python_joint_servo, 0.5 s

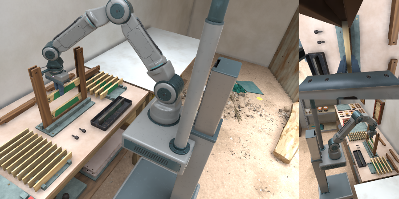R joints 0 37 24 97 -18 50 -58, 570 161 171, 0 0 -100, 100 -1 0, 11. Torso joints 536. Base. Camera -167 770 827, 30 -74 -60, -89 -45 10
arm.servo_j([-0.007, 0.645, 0.416, 1.686, -0.318, 0.880, -1.006])
arm.gripper.move(0.011)
torso.move(0.536)
base.move(0.000, 0.000, 0.000)

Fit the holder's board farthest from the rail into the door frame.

arm.servo_j([-0.037, 0.741, 0.373, 1.713, -0.365, 0.756, -0.969])
arm.gripper.move(0.000)
